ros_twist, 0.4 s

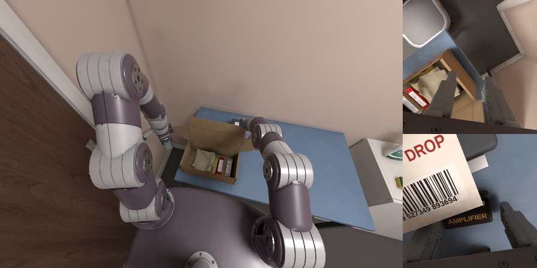R 546 -93 826, -1 -1 -100, -21 -98 1, 83. L 341 274 1043, 0 0 -100, 71 70 0, 38. Base. Camera 13 18 1679, 55 14 -82, 24 -97 0

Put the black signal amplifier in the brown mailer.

right_twist: {linear: {x: 0.002, y: 0.000, z: -0.010}, angular: {x: 0.00, y: 0.00, z: 0.00}}
right_gripper: {position: 0.083}
left_twist: {linear: {x: 0.000, y: 0.000, z: 0.000}, angular: {x: 0.00, y: 0.00, z: 0.00}}
left_gripper: {position: 0.038}
cmd_vel: {linear: {x: 0.000, y: 0.000}, angular: {z: 0.000}}
